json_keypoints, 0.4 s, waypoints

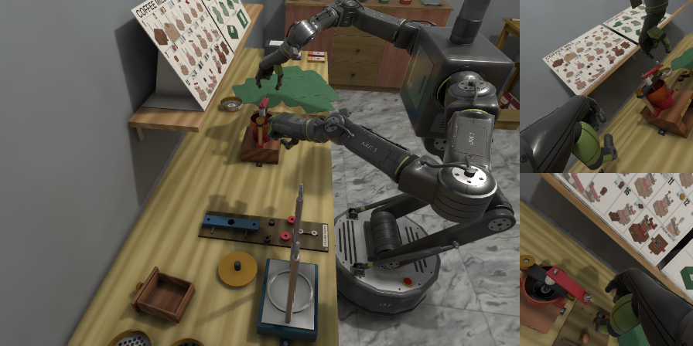R 574 -115 226, 3 -4 -100, 100 -3 3, 33, tips 15 15 125, 15 81 126, 6 44 75, -10 41 66, -21 39 59. L 510 212 218, 44 -24 -87, -76 41 -50, 12, tips 17 -27 106, 18 -66 108, 6 -44 74, -10 -40 66, -22 -39 60. Base. Camera 448 977 760, 11 -74 -66, -99 -14 0
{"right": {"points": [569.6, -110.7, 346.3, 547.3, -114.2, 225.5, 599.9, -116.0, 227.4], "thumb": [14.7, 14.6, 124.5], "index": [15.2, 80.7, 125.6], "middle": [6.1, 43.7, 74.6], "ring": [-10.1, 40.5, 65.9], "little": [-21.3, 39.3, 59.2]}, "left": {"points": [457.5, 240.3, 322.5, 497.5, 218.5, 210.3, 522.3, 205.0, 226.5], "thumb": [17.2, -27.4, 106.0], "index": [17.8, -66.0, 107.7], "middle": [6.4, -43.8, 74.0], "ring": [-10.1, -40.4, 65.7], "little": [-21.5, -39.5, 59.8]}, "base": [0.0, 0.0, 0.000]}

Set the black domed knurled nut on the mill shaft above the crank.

{"right": {"points": [598.6, -173.3, 275.0, 580.7, -174.9, 154.9, 619.0, -174.3, 155.3], "thumb": [14.7, 20.0, 124.6], "index": [15.3, 71.8, 125.5], "middle": [6.1, 42.6, 74.2], "ring": [-10.1, 39.5, 65.9], "little": [-21.3, 39.3, 60.2]}, "left": {"points": [457.9, 240.8, 322.1, 497.7, 219.1, 209.8, 522.8, 205.5, 226.2], "index": [18.1, -65.9, 107.6], "middle": [6.4, -43.8, 74.1], "ring": [-10.2, -40.6, 65.3], "little": [-21.3, -39.5, 59.9]}, "base": [-0.1, -0.1, 0.000]}
